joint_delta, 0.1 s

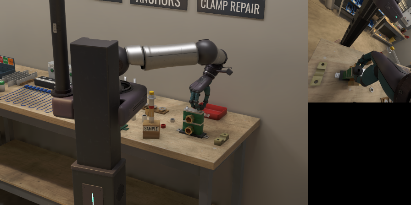R joints 57 88 68 62 -56 102 -144, 480 -230 149, 0 0 -100, -82 57 0, 28, tips 14 24 124, 24 67 125, 6 67 125, -10 43 56, -22 42 51. Torso joints 840. Base. Camera -1503 -717 969, 88 31 -37, 34 -94 0

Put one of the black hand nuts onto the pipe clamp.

R595512524547587361766485t502514497i499493498m500495499r500500500l501500501 T503 B500500500
